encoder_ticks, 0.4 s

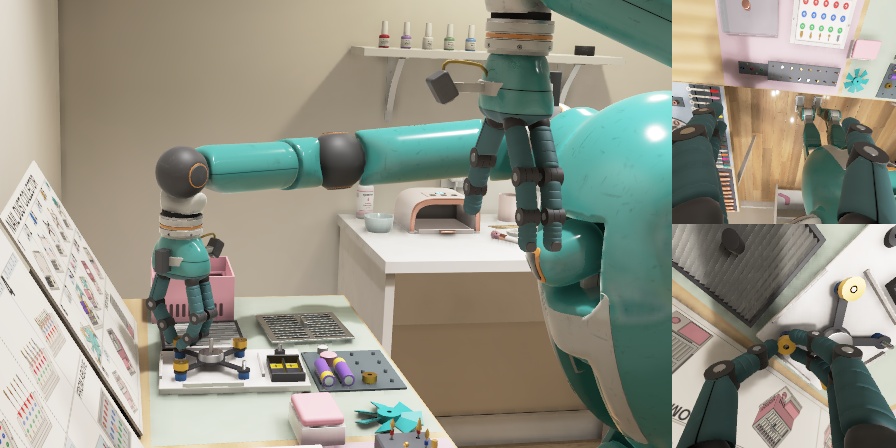R joints 93 44 -60 62 78 -92 -98, 633 -194 44, 1 -1 -100, -70 72 -1, 11, tips 0 -14 145, 12 14 146, -12 14 146. L joints 115 94 -56 114 -60 111 -35, 383 302 318, 0 0 -100, 0 -100 0, 126, tips 0 75 145, 12 -74 147, -12 -74 147. Torso joints 419. Base. Camera 746 1070 481, -25 -95 -21, -97 25 4
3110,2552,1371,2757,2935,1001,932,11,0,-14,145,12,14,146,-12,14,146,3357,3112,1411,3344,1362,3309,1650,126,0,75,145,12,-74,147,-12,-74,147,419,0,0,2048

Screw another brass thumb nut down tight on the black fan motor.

3100,2549,1395,2765,2914,983,1514,0,0,-4,140,12,6,143,-12,4,142,3359,3112,1412,3344,1363,3311,1650,126,0,75,145,12,-74,147,-12,-74,147,419,0,0,2048
